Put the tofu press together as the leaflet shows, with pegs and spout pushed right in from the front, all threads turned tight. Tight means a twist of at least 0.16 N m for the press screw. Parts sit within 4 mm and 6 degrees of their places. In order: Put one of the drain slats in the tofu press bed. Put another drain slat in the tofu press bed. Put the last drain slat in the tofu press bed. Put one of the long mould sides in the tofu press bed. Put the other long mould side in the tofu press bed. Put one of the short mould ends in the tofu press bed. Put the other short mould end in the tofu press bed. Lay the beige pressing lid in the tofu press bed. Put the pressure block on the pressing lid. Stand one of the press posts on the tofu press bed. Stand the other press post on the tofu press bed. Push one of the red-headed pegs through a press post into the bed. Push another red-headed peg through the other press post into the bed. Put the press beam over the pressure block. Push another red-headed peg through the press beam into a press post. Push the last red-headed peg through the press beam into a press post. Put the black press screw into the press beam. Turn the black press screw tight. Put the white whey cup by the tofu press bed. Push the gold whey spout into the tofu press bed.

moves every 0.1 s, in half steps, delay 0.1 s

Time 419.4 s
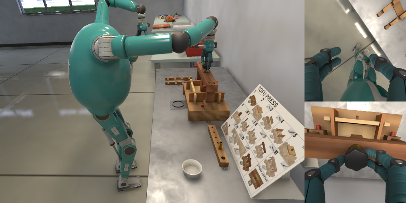C530 R576601520500600498512502599038t500472645i512527646m488528646e527552465 L476587629500600500571500430056t500537646i512464647m488464646e407513654

R500502502500606500500e500498502
R500502502500606500500
R500502500500608500500
R500502500500600500500
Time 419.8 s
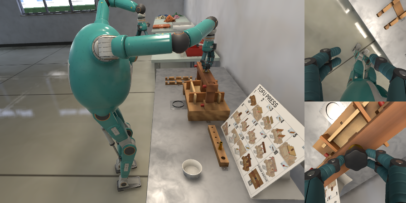C530 R576601521500600498580501560038t500472645i512527646m488528646e527552465 L476587629500600500571500430056t500537646i512464647m488464646e407513654

R500502500500568500500
R500502500500536500500
R500502500500528500500
R500502500500534500500e500494500
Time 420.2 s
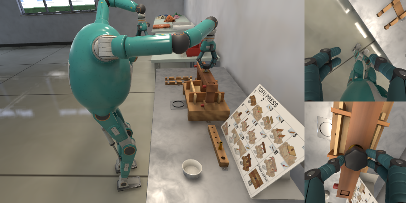C530 R576602521500600498598500519038t500472645i512527646m488528646e527552465 L476587629500600500571500430056t500537646i512464647m488464646e407513654

R500502500500538500500
R502502500500538500500
R500502500500538500500
R500502500500538500500
